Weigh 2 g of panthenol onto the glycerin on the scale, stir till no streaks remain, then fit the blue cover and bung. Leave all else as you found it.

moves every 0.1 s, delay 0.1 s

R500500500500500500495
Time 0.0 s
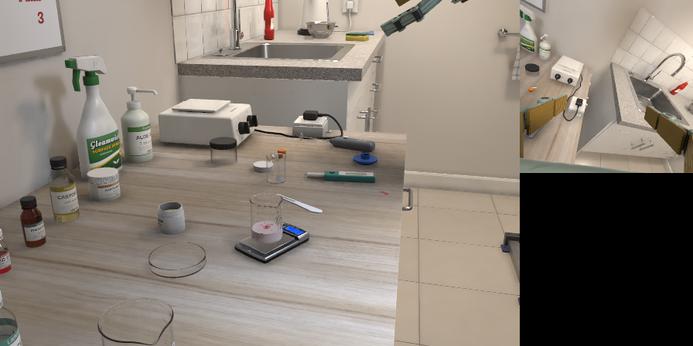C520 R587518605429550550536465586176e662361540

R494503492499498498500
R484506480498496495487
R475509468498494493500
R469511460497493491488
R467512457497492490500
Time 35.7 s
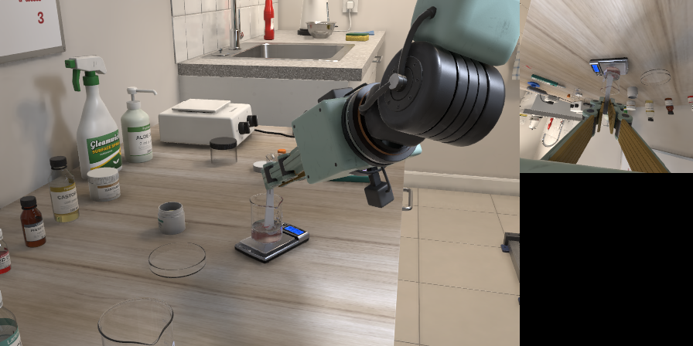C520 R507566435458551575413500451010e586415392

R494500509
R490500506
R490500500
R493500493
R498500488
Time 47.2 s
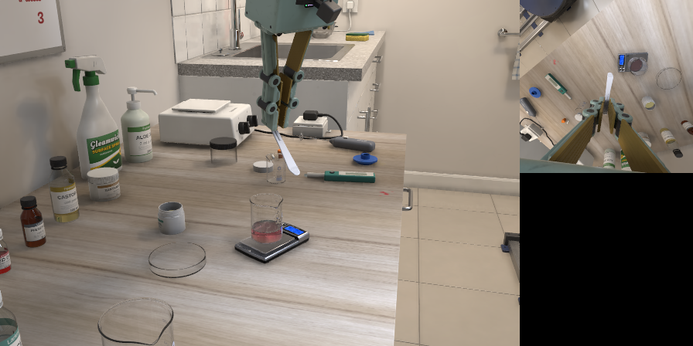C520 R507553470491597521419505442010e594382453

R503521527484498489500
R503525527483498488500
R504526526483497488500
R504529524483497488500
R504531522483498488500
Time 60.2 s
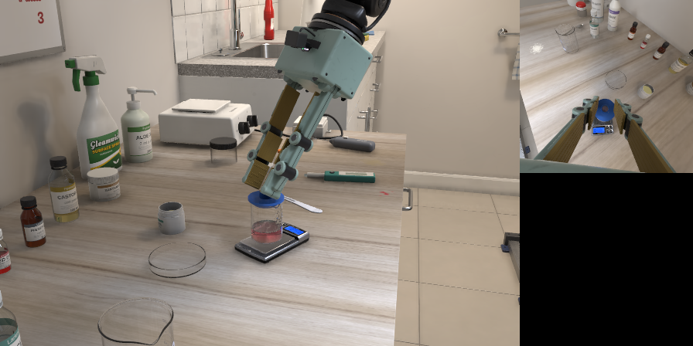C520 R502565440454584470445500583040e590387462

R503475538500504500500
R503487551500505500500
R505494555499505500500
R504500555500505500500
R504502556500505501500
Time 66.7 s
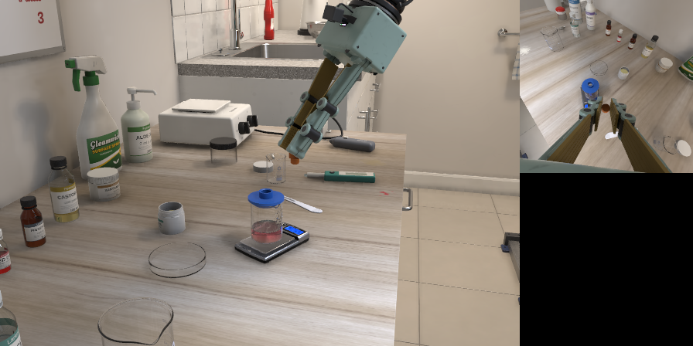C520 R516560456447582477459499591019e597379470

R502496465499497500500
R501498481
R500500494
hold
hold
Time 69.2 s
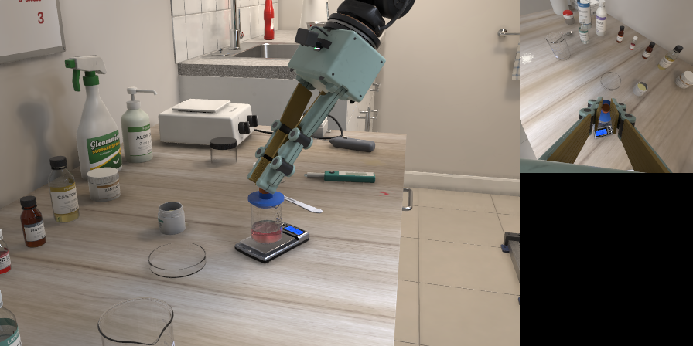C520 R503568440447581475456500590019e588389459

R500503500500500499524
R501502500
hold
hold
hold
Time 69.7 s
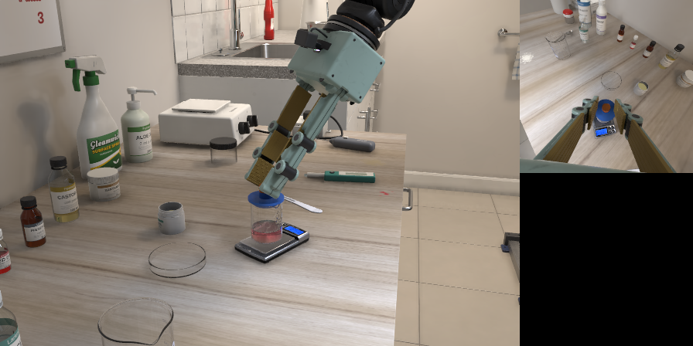C520 R503568440447581474456500590044e588389459

hold
R500498500500500500512
R501490500
R503480502500500500518
R512473506
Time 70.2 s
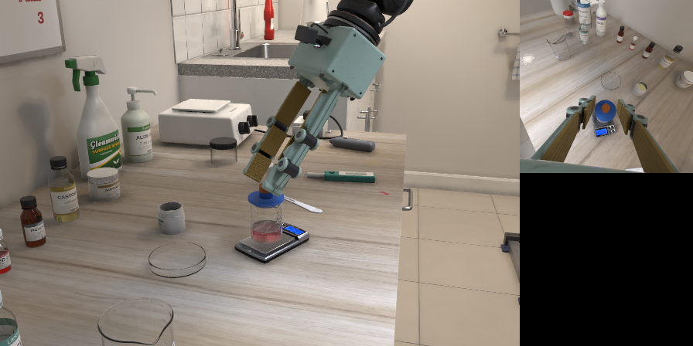C520 R503564440447581475456500590064e591386460

R520472511500500499519
R526474514
R528477515500500499511
R525483512
R519488509
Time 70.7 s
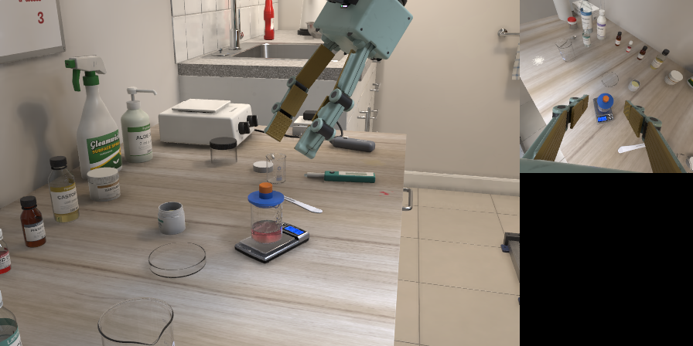C520 R516551446447581475457500590090e603373464

R510494505
hold
hold
hold
hold
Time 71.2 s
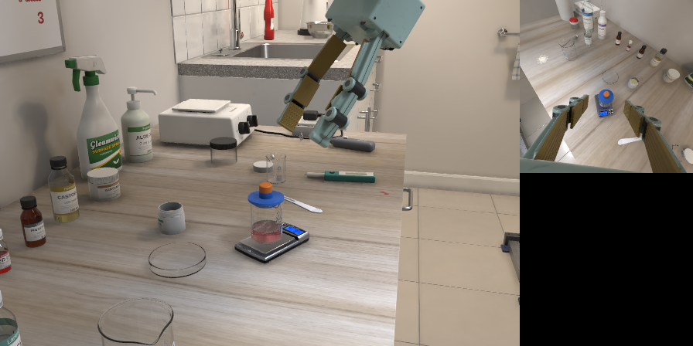C520 R519550447448582475457500590090e605371465

hold
hold
hold
hold
hold
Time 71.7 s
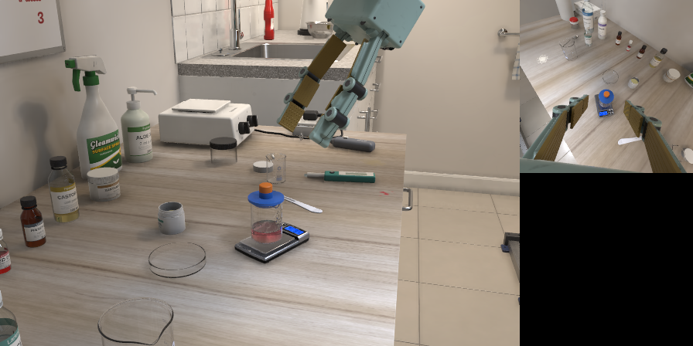C520 R519550447448582475456500590090e605371465

hold
hold
hold
hold
hold
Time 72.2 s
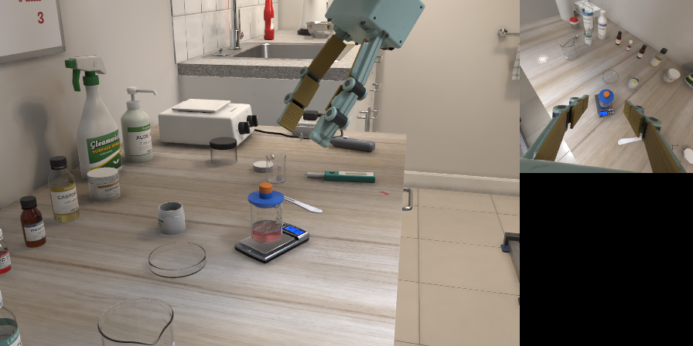C520 R519550447448582475456500590090e605371465

hold
hold
hold
hold
hold
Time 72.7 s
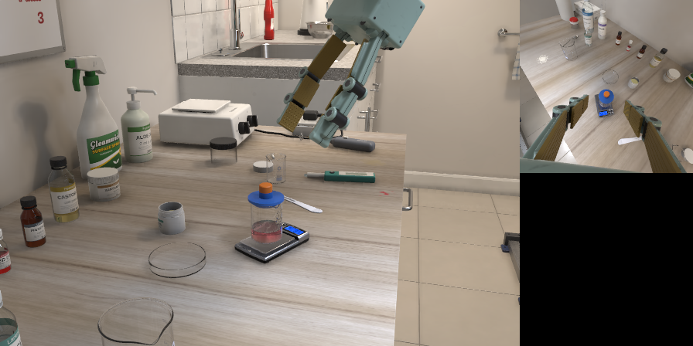C520 R519550447448582475456500590090e605371465

done
